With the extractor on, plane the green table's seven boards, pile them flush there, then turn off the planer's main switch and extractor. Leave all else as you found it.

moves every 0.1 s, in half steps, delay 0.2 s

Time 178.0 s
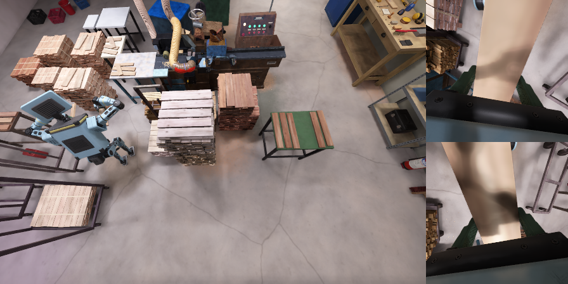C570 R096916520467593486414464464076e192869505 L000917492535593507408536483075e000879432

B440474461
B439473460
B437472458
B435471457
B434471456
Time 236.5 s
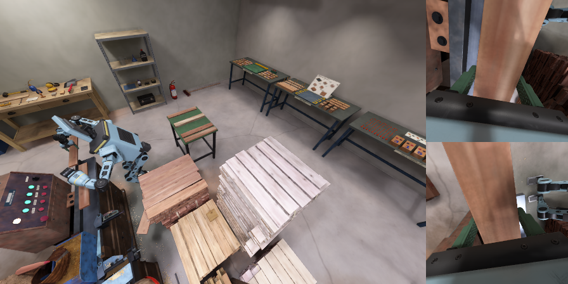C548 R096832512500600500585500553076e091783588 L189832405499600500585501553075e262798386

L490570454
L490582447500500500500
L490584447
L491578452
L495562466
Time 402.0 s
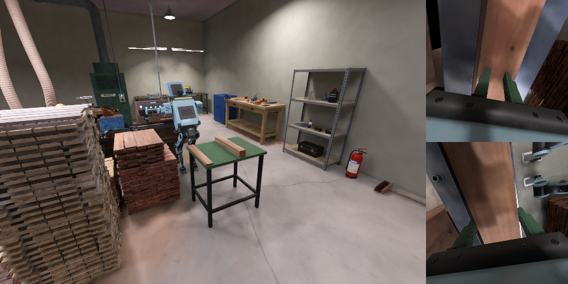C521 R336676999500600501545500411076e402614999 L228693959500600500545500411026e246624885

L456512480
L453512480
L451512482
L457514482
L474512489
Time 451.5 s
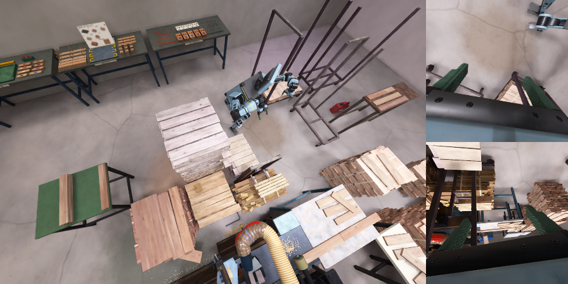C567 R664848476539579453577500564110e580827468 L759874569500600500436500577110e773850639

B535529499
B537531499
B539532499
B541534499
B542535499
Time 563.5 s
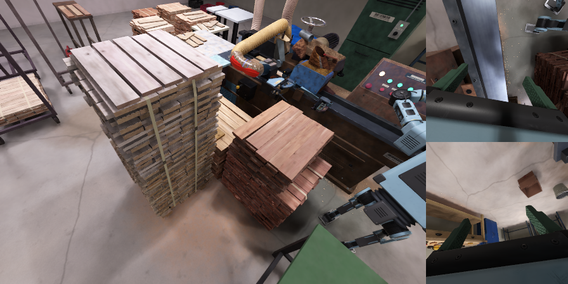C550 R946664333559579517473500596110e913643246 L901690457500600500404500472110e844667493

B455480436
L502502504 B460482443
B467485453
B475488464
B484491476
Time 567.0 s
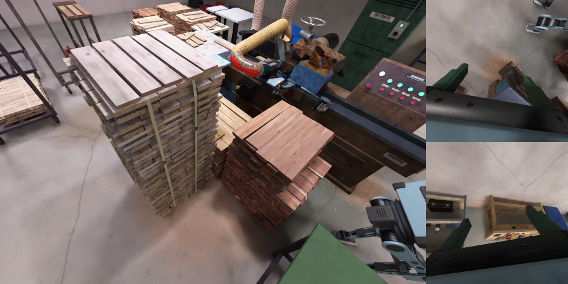C550 R925664224558579480532500595110e855643168 L958691352500600500405500531110e935667413

B554477445
B557476442
B559475440
B560474438
B561473437
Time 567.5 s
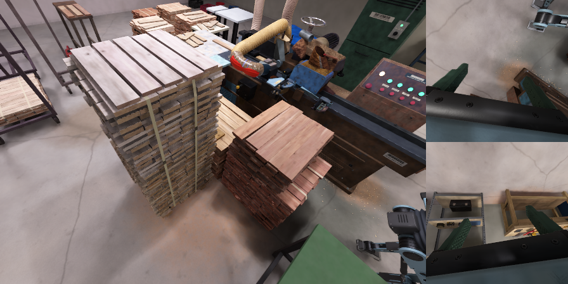C550 R928664184553579469551500586110e849643143 L986690302500600500413500550110e978667366

B563472436
B565472434
B566471433
B567471431
B569470430
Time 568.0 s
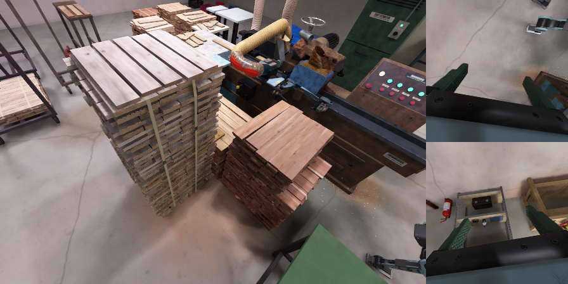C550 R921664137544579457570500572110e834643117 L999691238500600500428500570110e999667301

B569470430
B569469429
B570469427
B570469428
B570469428
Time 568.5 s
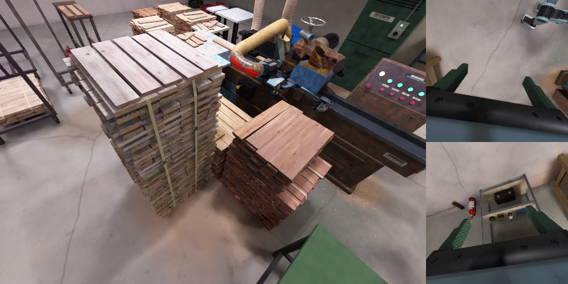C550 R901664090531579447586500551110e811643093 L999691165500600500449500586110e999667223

B570469428
B570469429
B570469429
B569469429
B569470429
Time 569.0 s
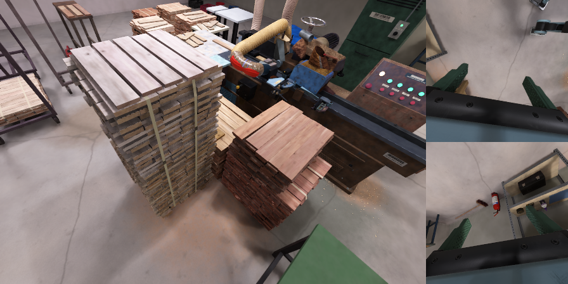C550 R868664048516579441597500526110e783643076 L993691092500600500474500597110e999667142

B568470431
B566471432
B565471433
B564472434
B562473436
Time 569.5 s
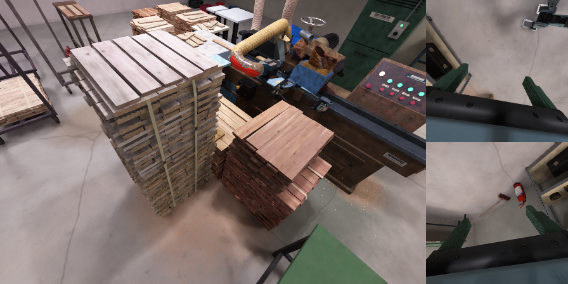C550 R827664018500579439600500500110e752643067 L959691028500600500500500600110e999667067

B561474438
B559475440
B558475442
B555476444
B553478446
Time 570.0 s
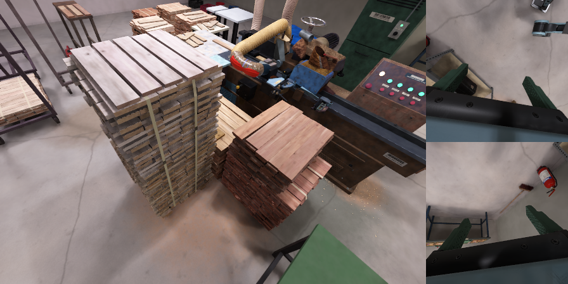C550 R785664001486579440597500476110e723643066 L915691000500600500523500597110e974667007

B551479448
B548480451
B545481454
B543482456
B540484459
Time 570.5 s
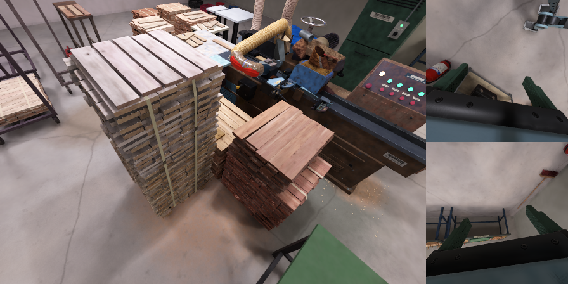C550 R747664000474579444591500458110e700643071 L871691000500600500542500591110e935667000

B537485462
B534486466
B531488469
B528489472
B525490475
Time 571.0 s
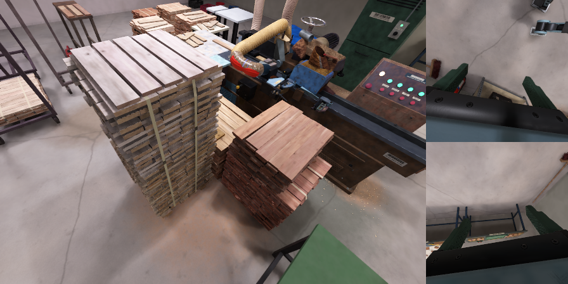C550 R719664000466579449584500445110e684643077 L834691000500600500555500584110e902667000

B522492478
B518493482
B515494485
B511496489
B507497492
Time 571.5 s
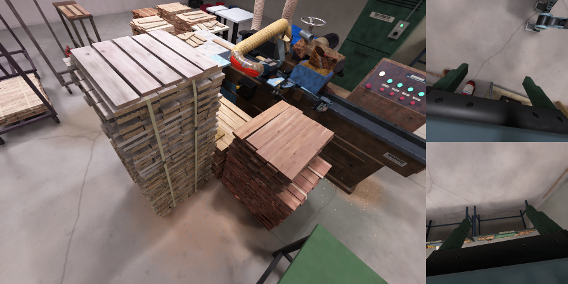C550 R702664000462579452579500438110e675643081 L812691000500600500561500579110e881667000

B504498496
hold
hold
hold
hold
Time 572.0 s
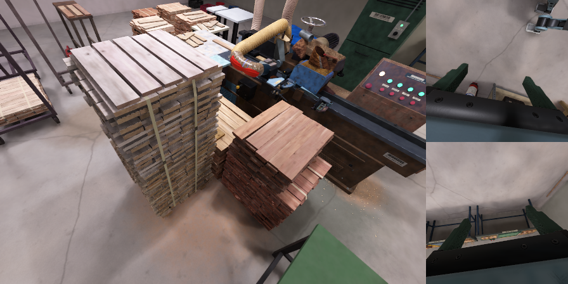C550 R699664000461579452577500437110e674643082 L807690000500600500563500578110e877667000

hold
hold
hold
B501500499
B504499498
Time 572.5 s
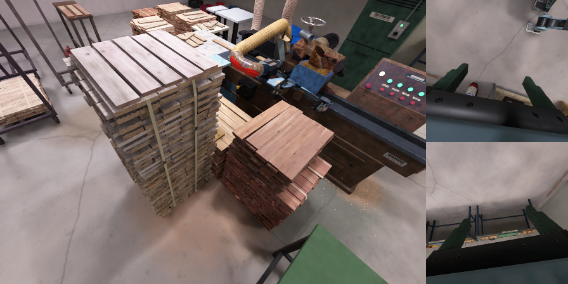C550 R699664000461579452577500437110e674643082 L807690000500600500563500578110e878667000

B507499496
B511499494
B515498492
B518497490
B522497488
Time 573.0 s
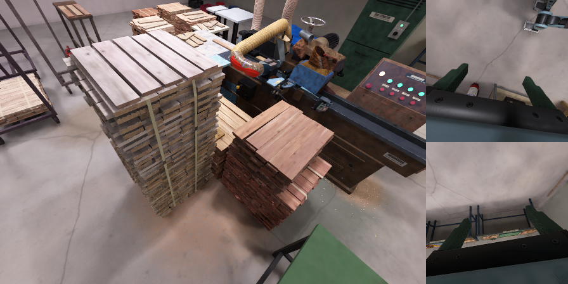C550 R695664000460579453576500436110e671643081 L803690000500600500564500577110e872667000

B526497486
B529496484
B532495482
B535494480
B538494478
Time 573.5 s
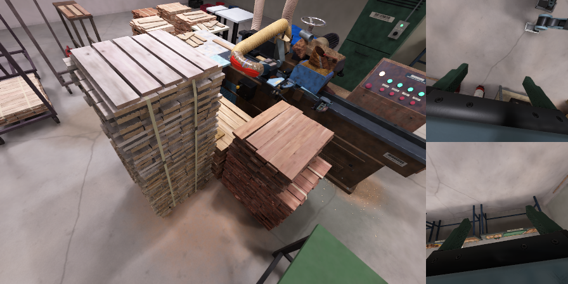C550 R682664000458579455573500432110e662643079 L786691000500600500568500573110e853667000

B541494477
B544494475
B547493473
B551492472
B553491471
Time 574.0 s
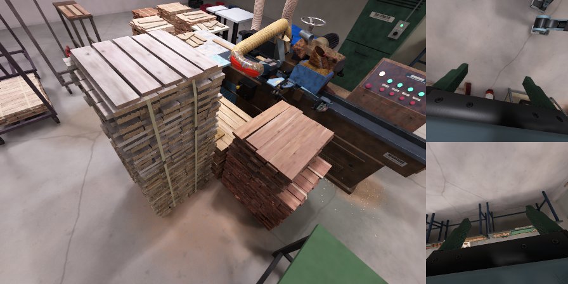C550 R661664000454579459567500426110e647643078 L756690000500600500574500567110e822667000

B555491469
B558491467
B560491466
B562490465
B564489464
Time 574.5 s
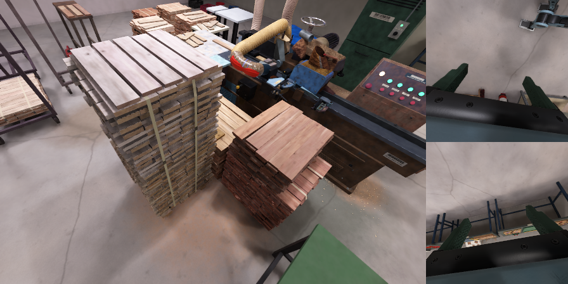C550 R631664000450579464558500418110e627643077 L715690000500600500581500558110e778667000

B566489463
B568489462
B570489461
B571488460
B572488459
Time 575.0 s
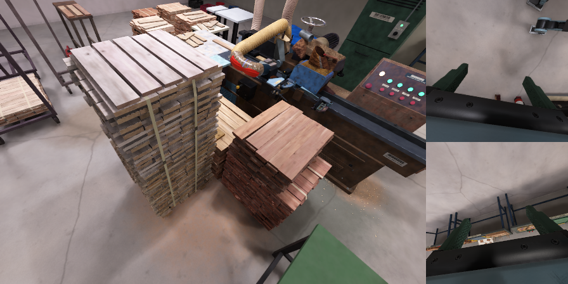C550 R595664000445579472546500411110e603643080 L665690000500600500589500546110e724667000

B573488459
B574487458
B575487458
B575487458
B576487457
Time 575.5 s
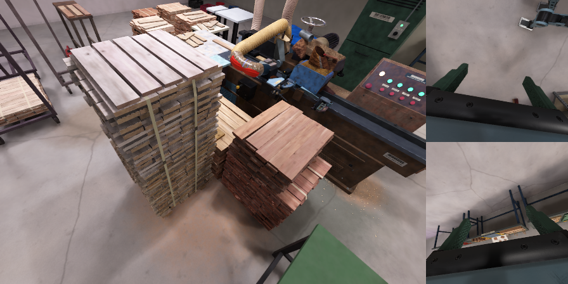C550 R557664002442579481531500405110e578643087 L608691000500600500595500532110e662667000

B576487457
B576488458
B576488458
B575487457
B574487457
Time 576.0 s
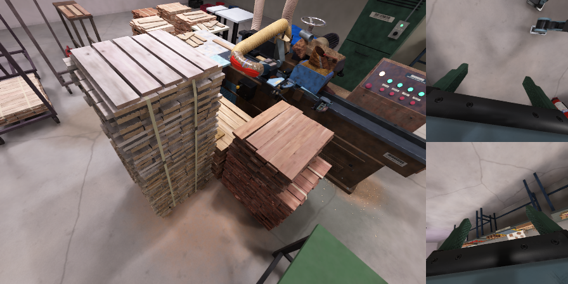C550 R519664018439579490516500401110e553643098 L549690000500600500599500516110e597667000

B574488458
B574488459
B572488460
B571488460
B569488461
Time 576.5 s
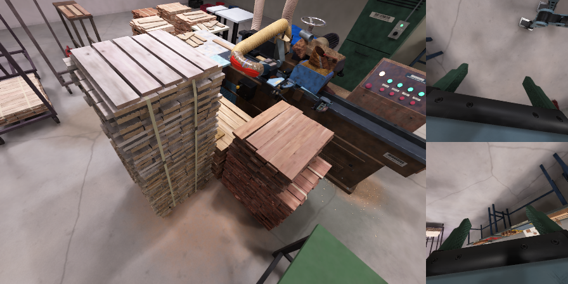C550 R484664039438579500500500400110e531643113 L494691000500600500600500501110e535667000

B568489462
B567489463
B565489463
B563490464
B561491466
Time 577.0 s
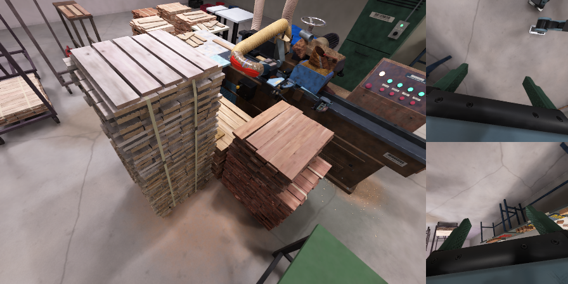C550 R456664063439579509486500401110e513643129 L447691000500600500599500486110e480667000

B558491467
B556491469
B554491470
B551492471
B548493472
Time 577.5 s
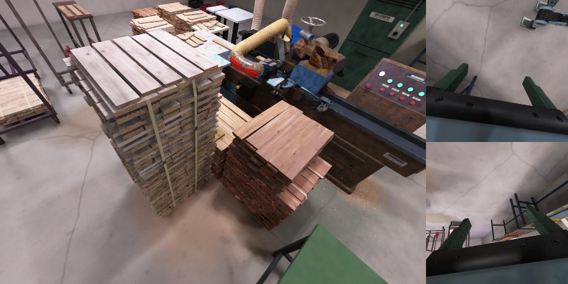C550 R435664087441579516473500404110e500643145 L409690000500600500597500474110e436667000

B546493474
B543493477
B539494479
B536495480
B533495481
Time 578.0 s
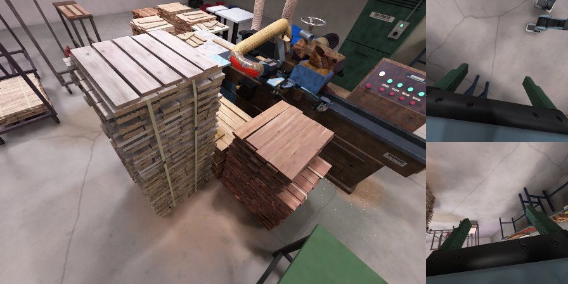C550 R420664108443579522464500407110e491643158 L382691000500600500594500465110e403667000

B530496483
B526496485
B523497487
B519497489
B516498491
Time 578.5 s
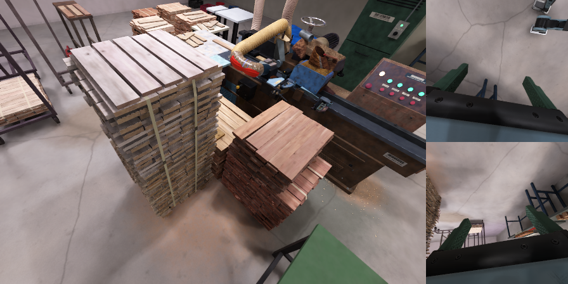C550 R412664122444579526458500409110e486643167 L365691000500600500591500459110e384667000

B512499493
B508499495
B504499498
hold
hold
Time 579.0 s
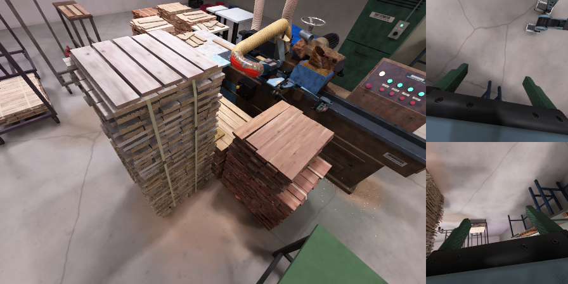C550 R408664128445579527456500410110e484643171 L359691005500600500590500456110e377667000

hold
hold
hold
hold
hold
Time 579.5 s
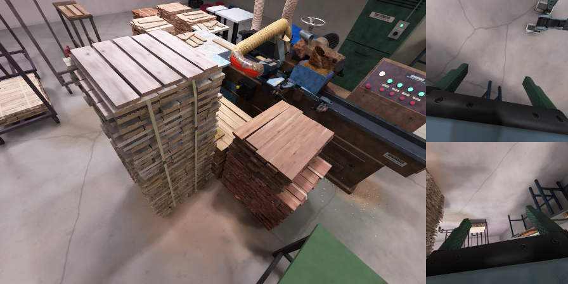C550 R409664128445579527456500410110e484643171 L359690005500600500590500456110e377667000

hold
hold
hold
B501500500
B504499500
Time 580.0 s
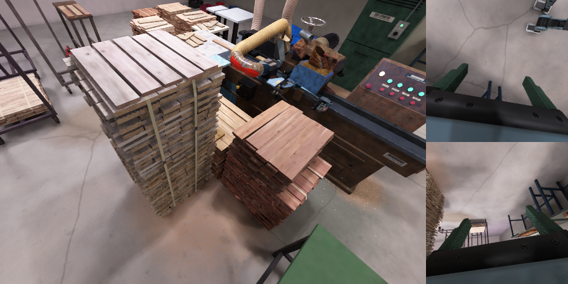C550 R409664128445579527456500410110e484643171 L359690005500600500590500456110e377667000

B508498500
B512497500
B516496500
B519495499
B522494499
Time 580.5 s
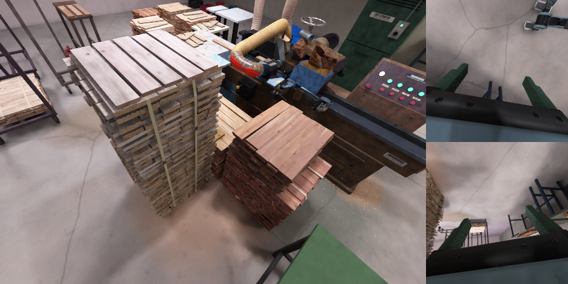C550 R406664130445579527456500410110e480643174 L356690007500600500590500456110e373667000

B525493499
B529492500
B532492500
B535491499
B537490499
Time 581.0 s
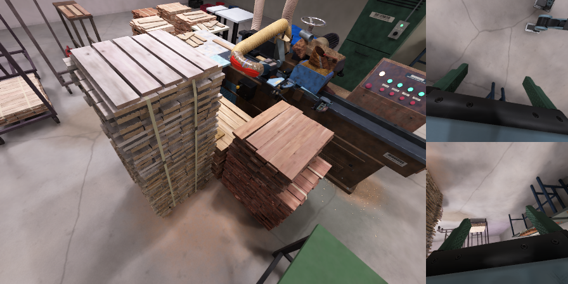C550 R395664139445579527455500410110e470643184 L346690017500600500590500456110e362667000

B540489499
B544488499
B546488499
B549487499
B552486499
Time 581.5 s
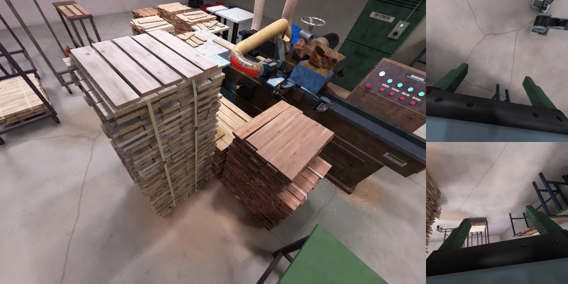C550 R379664155445579527455500411110e453643199 L329690032500600500590500456110e344667000

B554486499
B556486499
B558485499
B561484499
B563483499
